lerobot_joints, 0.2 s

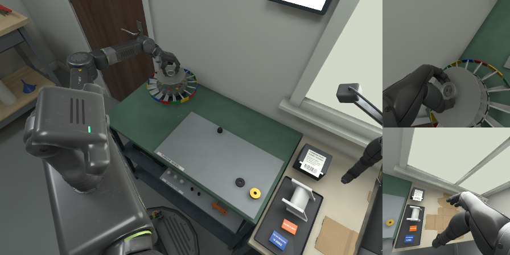R joints 120 45 -71 78 -98 102 -148, 502 -286 541, 0 0 -100, 100 0 0, 96, tips 15 -12 123, 21 106 124, 4 106 125, -13 107 122, -28 104 102. L joints 72 82 -77 73 99 -48 -17, 471 600 156, 0 0 -100, -100 4 0, 41, tips 15 -17 124, 24 -73 125, 6 -74 125, -10 -43 56, -22 -41 51. Torso joints 341. Base. Camera 101 -289 943, 29 52 -80, 87 -50 -1
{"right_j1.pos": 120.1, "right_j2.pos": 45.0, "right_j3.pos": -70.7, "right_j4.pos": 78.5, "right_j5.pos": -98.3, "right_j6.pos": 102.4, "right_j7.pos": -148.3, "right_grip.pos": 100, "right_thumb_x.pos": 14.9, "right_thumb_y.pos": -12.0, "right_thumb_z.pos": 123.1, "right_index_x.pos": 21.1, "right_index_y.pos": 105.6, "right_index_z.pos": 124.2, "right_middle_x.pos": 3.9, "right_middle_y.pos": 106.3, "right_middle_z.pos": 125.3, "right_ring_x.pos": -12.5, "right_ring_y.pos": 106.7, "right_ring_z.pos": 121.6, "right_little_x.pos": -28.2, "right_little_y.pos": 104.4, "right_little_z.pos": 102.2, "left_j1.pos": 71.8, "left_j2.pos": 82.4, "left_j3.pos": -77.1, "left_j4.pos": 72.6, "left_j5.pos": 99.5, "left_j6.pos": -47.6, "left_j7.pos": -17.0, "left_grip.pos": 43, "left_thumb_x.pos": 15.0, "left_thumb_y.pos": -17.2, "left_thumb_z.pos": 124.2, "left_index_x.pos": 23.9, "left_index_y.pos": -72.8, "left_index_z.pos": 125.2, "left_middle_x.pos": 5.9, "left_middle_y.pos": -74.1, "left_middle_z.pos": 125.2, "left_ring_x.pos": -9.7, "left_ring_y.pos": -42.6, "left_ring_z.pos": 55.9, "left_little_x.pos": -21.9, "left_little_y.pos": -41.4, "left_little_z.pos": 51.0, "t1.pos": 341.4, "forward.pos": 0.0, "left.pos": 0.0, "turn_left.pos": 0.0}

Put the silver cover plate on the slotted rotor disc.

{"right_j1.pos": 120.2, "right_j2.pos": 45.0, "right_j3.pos": -70.7, "right_j4.pos": 78.5, "right_j5.pos": -98.2, "right_j6.pos": 102.4, "right_j7.pos": -148.3, "right_grip.pos": 100, "right_thumb_x.pos": 14.9, "right_thumb_y.pos": -12.0, "right_thumb_z.pos": 123.1, "right_index_x.pos": 21.1, "right_index_y.pos": 105.6, "right_index_z.pos": 124.3, "right_middle_x.pos": 3.9, "right_middle_y.pos": 106.3, "right_middle_z.pos": 125.3, "right_ring_x.pos": -12.6, "right_ring_y.pos": 106.7, "right_ring_z.pos": 121.6, "right_little_x.pos": -28.2, "right_little_y.pos": 104.3, "right_little_z.pos": 102.2, "left_j1.pos": 71.2, "left_j2.pos": 81.8, "left_j3.pos": -80.6, "left_j4.pos": 71.9, "left_j5.pos": 101.3, "left_j6.pos": -43.7, "left_j7.pos": -18.1, "left_grip.pos": 28, "left_thumb_x.pos": 16.9, "left_thumb_y.pos": -43.9, "left_thumb_z.pos": 117.4, "left_index_x.pos": 22.2, "left_index_y.pos": -61.0, "left_index_z.pos": 122.5, "left_middle_x.pos": 5.7, "left_middle_y.pos": -61.0, "left_middle_z.pos": 121.2, "left_ring_x.pos": -9.9, "left_ring_y.pos": -42.4, "left_ring_z.pos": 55.8, "left_little_x.pos": -21.5, "left_little_y.pos": -41.4, "left_little_z.pos": 51.0, "t1.pos": 341.4, "forward.pos": 0.0, "left.pos": 0.0, "turn_left.pos": 0.0}
